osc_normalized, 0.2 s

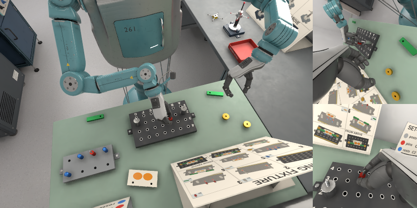R 468 30 61, 14 39 -91, 94 -34 0, 4, tips 15 32 124, 16 58 125, 7 44 63. L 470 297 161, 42 6 -91, 15 98 13, 38, tips 15 -20 125, 23 -74 125, 6 -73 125. Base. Camera 759 -77 719, -50 9 -86, 25 97 -4

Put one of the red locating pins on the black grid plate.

[0.010, 0.007, -0.021, -0.014, 0.024, 0.000, 0.99, 0.000, 0.000, 0.000, 0.000, 0.000, 0.000, 0.000, 0.000, 0.000, 0.000, 0.000, 0.000, 0.000, 0.000, 0.000, 0.20, 0.000, 0.000, 0.000, 0.000, 0.000, 0.000, 0.000, 0.000, 0.000, 0.000, 0.000, 0.000]
